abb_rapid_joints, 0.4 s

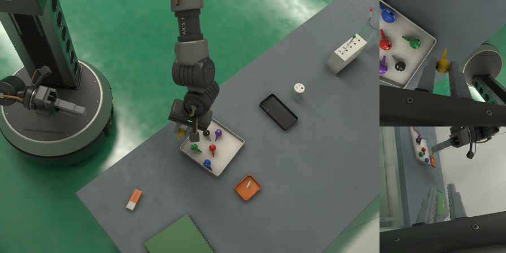R joints 45 -9 -74 89 -14 -19 136, 414 333 147, 17 98 -11, 6 10 99, 18. L joints -35 121 -10 90 -33 34 -76, 418 623 97, 6 -19 -98, -16 -97 17, 22. Torso joints 739. Camera 928 605 1246, -42 3 -91, -7 100 7
T_ROB_R: MoveAbsJ [44.6,-8.8,-73.8,88.6,-13.5,-18.8,136.4], vmax, fine, tool0;
T_ROB_R: g_MoveTo 17.9;
T_ROB_L: MoveAbsJ [-34.9,121.4,-9.7,89.6,-32.8,34.3,-75.9], vmax, fine, tool0;
T_ROB_L: g_MoveTo 21.9;
Set_torso [738.6];

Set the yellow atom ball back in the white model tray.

T_ROB_R: MoveAbsJ [44.5,-8.8,-73.8,88.7,-13.5,-18.8,136.3], vmax, fine, tool0;
T_ROB_L: MoveAbsJ [-36.8,115.0,-5.9,81.6,-39.6,19.7,-42.9], vmax, fine, tool0;
T_ROB_L: g_MoveTo 0.0;
